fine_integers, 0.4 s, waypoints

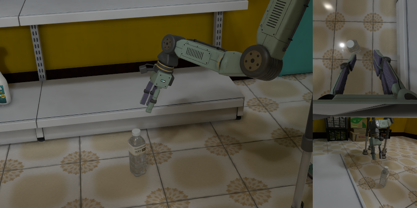R 696 140 265, 28 30 -91, 72 -69 -1, 47. Camera -121 1214 1007, 52 -71 -48, -82 -58 -2
69644,13951,26503,-26839,-11444,-5661,4710

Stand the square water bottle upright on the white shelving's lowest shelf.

68287,16660,23726,-25813,-13126,-5446,8709
